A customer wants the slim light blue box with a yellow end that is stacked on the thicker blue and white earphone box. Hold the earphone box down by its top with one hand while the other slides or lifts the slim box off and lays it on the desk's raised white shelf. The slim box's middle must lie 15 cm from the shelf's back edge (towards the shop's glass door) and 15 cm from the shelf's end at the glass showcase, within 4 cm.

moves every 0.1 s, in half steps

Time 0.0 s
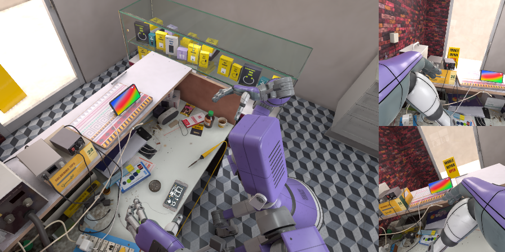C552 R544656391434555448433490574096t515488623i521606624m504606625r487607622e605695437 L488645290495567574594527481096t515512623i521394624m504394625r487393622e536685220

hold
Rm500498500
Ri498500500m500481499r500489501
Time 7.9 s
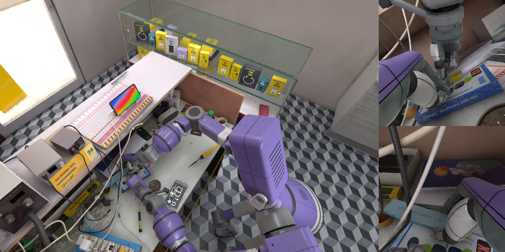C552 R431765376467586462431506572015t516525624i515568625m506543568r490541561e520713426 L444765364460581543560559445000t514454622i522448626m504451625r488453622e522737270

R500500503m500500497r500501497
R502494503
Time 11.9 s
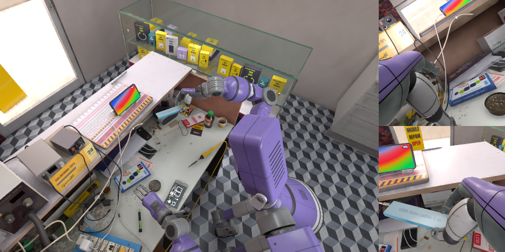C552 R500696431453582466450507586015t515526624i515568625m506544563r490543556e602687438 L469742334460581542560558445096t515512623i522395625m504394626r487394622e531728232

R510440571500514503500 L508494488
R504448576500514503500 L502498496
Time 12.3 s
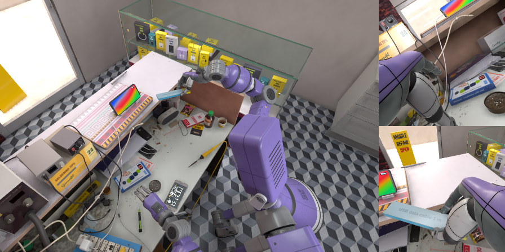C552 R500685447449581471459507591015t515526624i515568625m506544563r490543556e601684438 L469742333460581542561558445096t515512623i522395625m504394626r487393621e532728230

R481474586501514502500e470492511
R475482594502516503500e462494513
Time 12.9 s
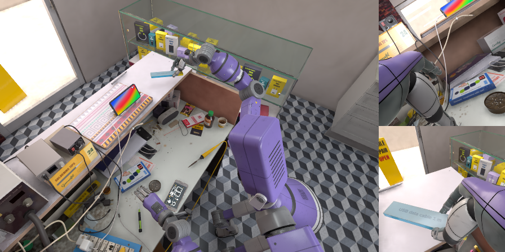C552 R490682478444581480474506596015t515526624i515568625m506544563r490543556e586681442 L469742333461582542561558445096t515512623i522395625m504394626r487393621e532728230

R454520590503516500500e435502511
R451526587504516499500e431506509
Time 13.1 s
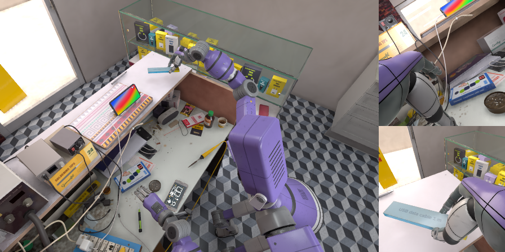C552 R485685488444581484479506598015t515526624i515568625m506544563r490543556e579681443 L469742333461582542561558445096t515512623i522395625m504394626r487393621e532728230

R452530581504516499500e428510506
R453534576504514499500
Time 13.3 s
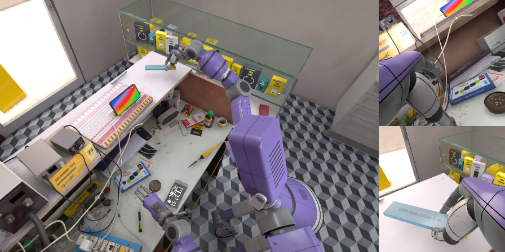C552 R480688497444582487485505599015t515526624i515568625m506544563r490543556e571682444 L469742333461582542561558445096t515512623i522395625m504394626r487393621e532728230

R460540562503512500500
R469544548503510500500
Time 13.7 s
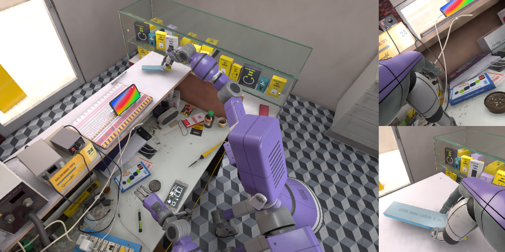C552 R474697506443582491490504599015t515526624i515568625m506544563r490543556e561686444 L469742333461582542561558445096t515512623i522395625m504394626r487393621e532728230

R495530504503502500500
R498520501
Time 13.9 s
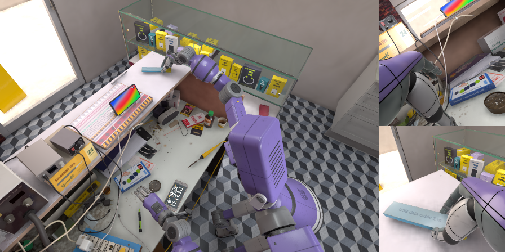C552 R474700506443582492490503599015t515526624i515568625m506544563r490543556e562686444 L469742333461582542561558445096t515512623i522395625m504394626r487393621e532728230

R500512500
R500508500t501518495i503483495m500501500
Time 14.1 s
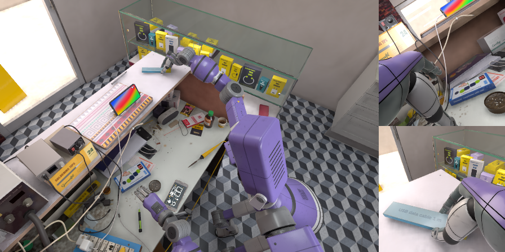C552 R474701506443582492490502600015t515526624i515568625m506544563r490543556e563686444 L469742333461581542561558445096t515512623i522395625m504394626r487393621e532728230

Rt500506499i500494499m500501500
Rt500499500i499501500m500499500
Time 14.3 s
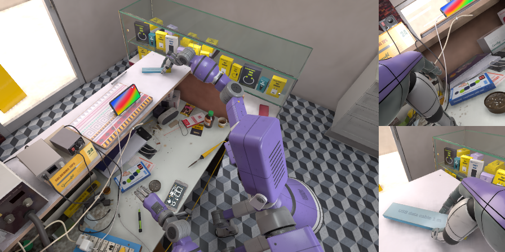C552 R474701506443582493490502600017t515524624i515568625m506545563r490543556e563686444 L469742333461581542561558445096t515512623i522395625m504394626r487393621e532728230

R499504498i499502500m500499500
Rt500500499i499503500
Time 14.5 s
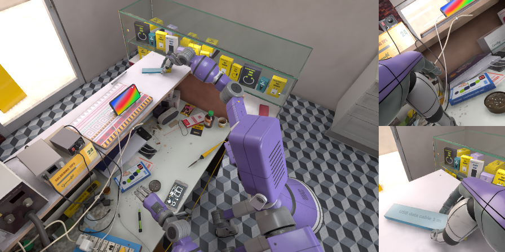C552 R474701506443582493490502600019t515523624i515569625m506544563r490543556e563686444 L469742333461582542561558445096t515512623i522395625m504394626r487393621e532728230

Rt500499499i499503500
Rt500495500i499507500m500500502r500499502
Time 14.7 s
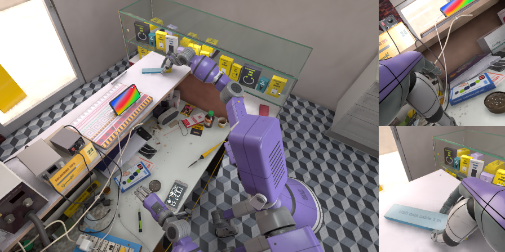C552 R474701506443582492490502600020t515522624i515569625m506544563r490542556e563686444 L469742333461582542561558445096t515512623i522395625m504394626r487393621e532728230

Rt501489500i500514500m500500506r500499505
R500504503t500491501i500516501m500499507r500498506
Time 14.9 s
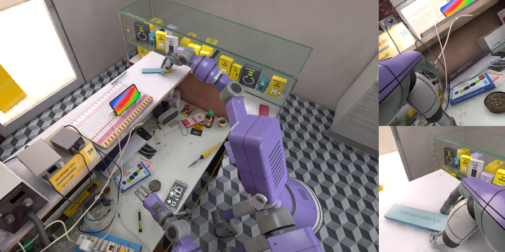C552 R474701506443582492490502600030t515515624i515576625m506544567r490541559e563686444 L469742333461582542561558445096t515512623i522395625m504394626r487393621e532728230

Rt500495500i500515500m500499507r500499506
Ri500510500m500500505r500499505
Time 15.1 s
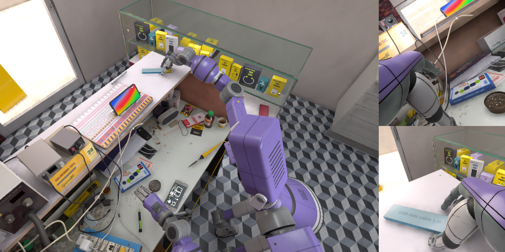C552 R474701506443582492490502600036t515512624i516584625m506543571r490540563e563686444 L469742333461582542561558445096t515512623i522395625m504394626r487393621e532728230

Ri499507500
Ri499504500m500501502r500500502
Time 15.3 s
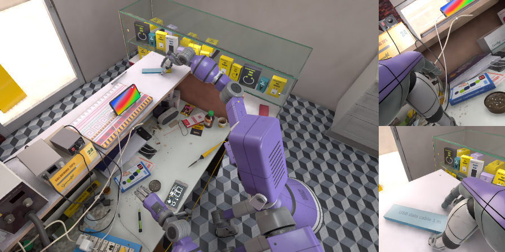C552 R474701506443582493490502600037t515513624i516587625m506543573r490540565e563686444 L469742333461582542561558445096t515512623i522395625m504394626r487393621e532728230

Ri499502500
Ri499500500m500500501
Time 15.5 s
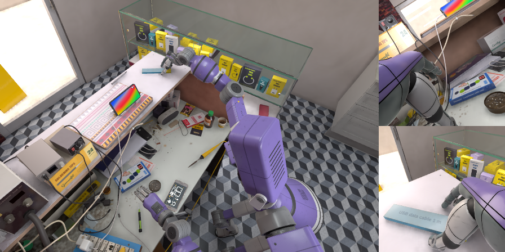C552 R474701506443582493490502600038t515512624i516587625m506544574r490540566e563686444 L469742333461582542561558445096t515512623i522395625m504394626r487393621e532728230

R500504500i499499500
R500502500t500495500i499504500
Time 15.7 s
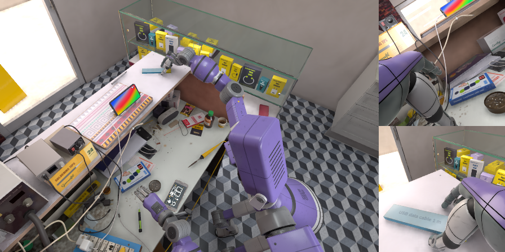C552 R474701506443582493490502600038t515512624i516587625m506544574r490540566e563686444 L469742333461582542561558445096t515512623i522395625m504394626r487393621e532728230

R503496500t500489500i498511499
R506488501t500484500i498518498
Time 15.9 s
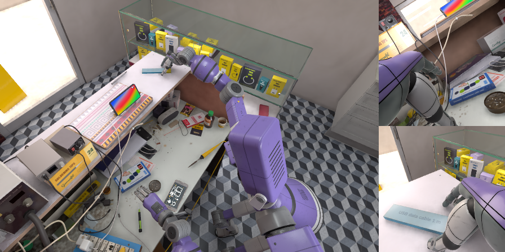C552 R474700506443582492490503599049t515505624i514594625m506544574r490540566e563686444 L469742333461582542561558445096t515512623i522395625m504394626r487393621e532728230

R513474500t500483500i500516498
R524464499t500486499
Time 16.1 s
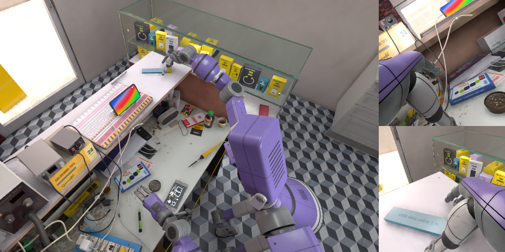C552 R476697506443582492490503600067t515493624i514606623m506544574r490540566e563685444 L469742333461582542561558445096t515512623i522395625m504394626r487393621e532728230

R545456495i501502500e528488500
R561452490
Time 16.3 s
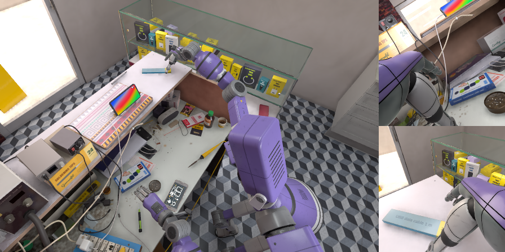C552 R481692505443582492491503600071t515489623i515607623m506544574r490540566e566684444 L469742333461582542561558445096t515512623i522395625m504394626r487393621e532728230

R574450487
R581452487
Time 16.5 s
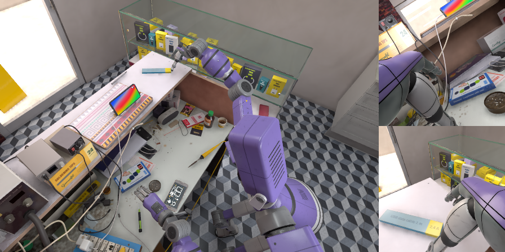C552 R490686504443582493491502600071t515488623i515606623m506544574r490540566e573682444 L469742333461582542561558445096t515512623i522395625m504394626r487393621e532728230

R577458485
R566464486
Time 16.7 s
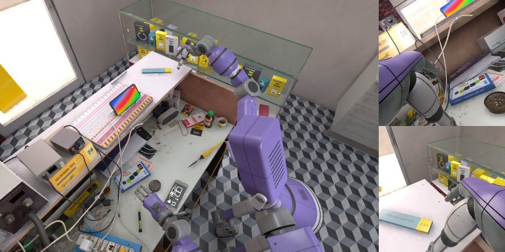C552 R498682502443582493491502600071t515488623i515606623m506544574r490540566e580680443 L469742333461582542561558445096t515512623i522395625m504394626r487393621e532728230

R551472490
R533482494
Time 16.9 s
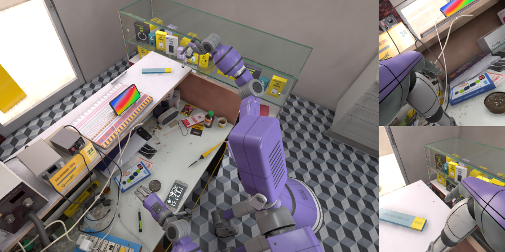C552 R503679501443582493491503600071t515488623i515606623m506544574r490540566e584679442 L469742333461582542561558445096t515512623i522395625m504394626r487393621e532728230

R516492498
hold
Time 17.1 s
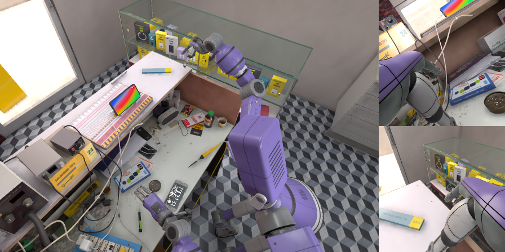C552 R504679501443582492490503600071t515488623i515606623m506544574r490540566e586678441 L469742333461582542561558445096t515512623i522395625m504394626r487393621e532728230

hold
hold
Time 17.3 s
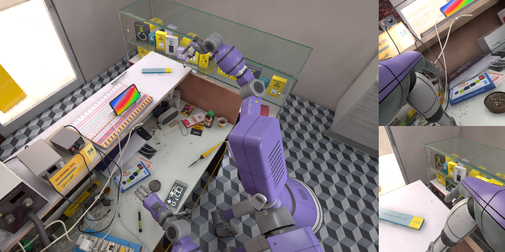C552 R504679501443582492490503599071t515488623i515606623m506544574r490540566e586678441 L469742333461582542561558445096t515512623i522395625m504394626r487393621e532728230

R500500500
hold
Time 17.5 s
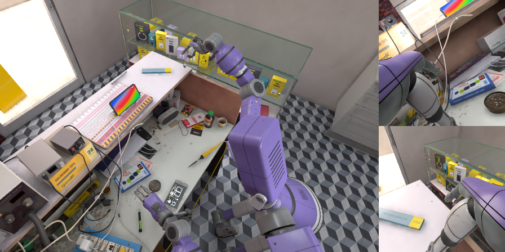C552 R504679501443582492490503599071t515488623i515606623m506544574r490540566e586678441 L469742333461582542561558445096t515512623i522395625m504394626r487393621e532728230

hold
hold
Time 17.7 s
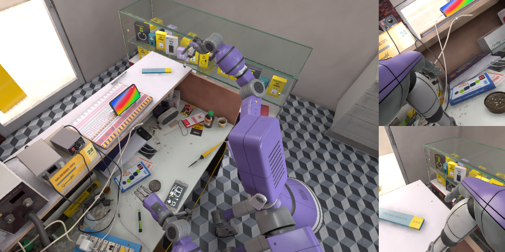C552 R504679501443582492490503599071t515488623i515606623m506544574r490540566e586678441 L469742333461582542561558445096t515512623i522395625m504394626r487393621e532728230

hold
hold
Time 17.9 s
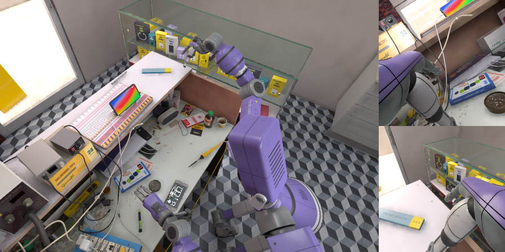C552 R504679501443582492490503599071t515488623i515606623m506544574r490540566e586678441 L469742333461582542561558445096t515512623i522395625m504394626r487393621e532728230

hold
hold
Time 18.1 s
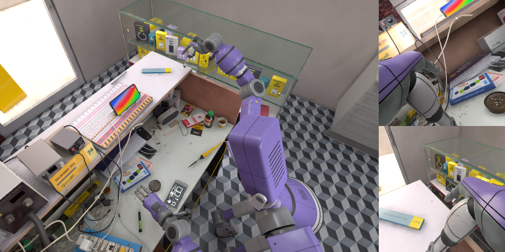C552 R504679501443582492490503599071t515488623i515606623m506544574r490540566e586678441 L469742333461582542561558445096t515512623i522395625m504394626r487393621e532728230

hold
hold
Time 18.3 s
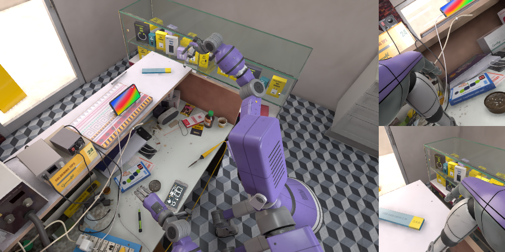C552 R504679501443582492490503599071t515488623i515606623m506544574r490540566e586678441 L469742333461582542561558445096t515512623i522395625m504394626r487393621e532728230

hold
hold
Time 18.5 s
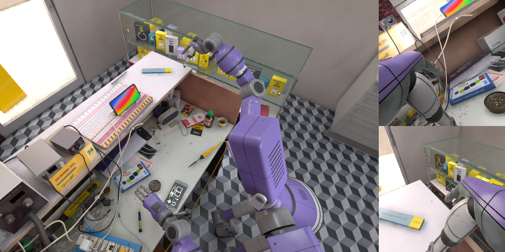C552 R504679501443582492490503599071t515488623i515606623m506544574r490540566e586678441 L469742333461582542561558445096t515512623i522395625m504394626r487393621e532728230

hold
hold
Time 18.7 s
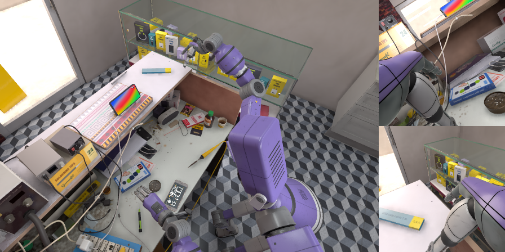C552 R504679501443582492490503599071t515488623i515606623m506544574r490540566e586678441 L469742333461582542561558445096t515512623i522395625m504394626r487393621e532728230

hold
hold
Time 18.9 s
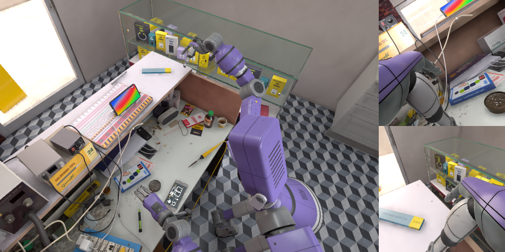C552 R504679501443582492490503599071t515488623i515606623m506544574r490540566e586678441 L469742333461582542561558445096t515512623i522395625m504394626r487393621e532728230

hold
hold
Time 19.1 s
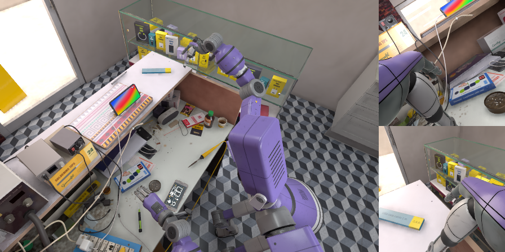C552 R504679501443582492490503599071t515488623i515606623m506544574r490540566e586678441 L469742333461582542561558445096t515512623i522395625m504394626r487393621e532728230

hold
hold
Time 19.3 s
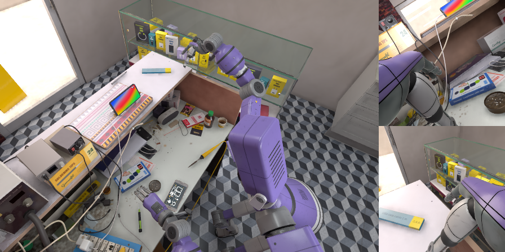C552 R504679501443582492490503599071t515488623i515606623m506544574r490540566e586678441 L469742333461582542561558445096t515512623i522395625m504394626r487393621e532728230

hold
hold
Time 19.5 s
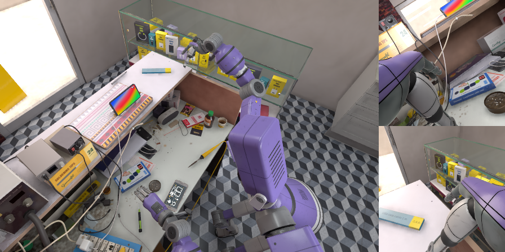C552 R504679501443582492490503599071t515488623i515606623m506544574r490540566e586678441 L469742333461582542561558445096t515512623i522395625m504394626r487393621e532728230

hold
hold
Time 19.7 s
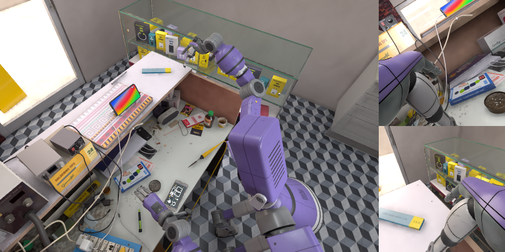C552 R504679501443582492490503599071t515488623i515606623m506544574r490540566e586678441 L469742333461582542561558445096t515512623i522395625m504394626r487393621e532728230

hold
hold
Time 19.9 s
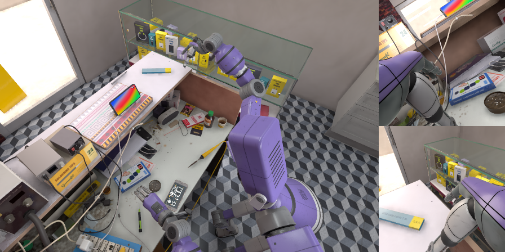C552 R504679501443582492490503599071t515488623i515606623m506544574r490540566e586678441 L469742333461582542561558445096t515512623i522395625m504394626r487393621e532728230

hold
hold
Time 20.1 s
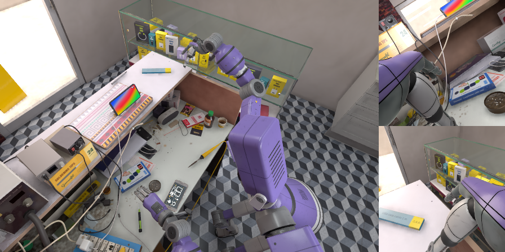C552 R504679501443582492490503599071t515488623i515606623m506544574r490540566e586678441 L469742333461582542561558445096t515512623i522395625m504394626r487393621e532728230

hold
hold
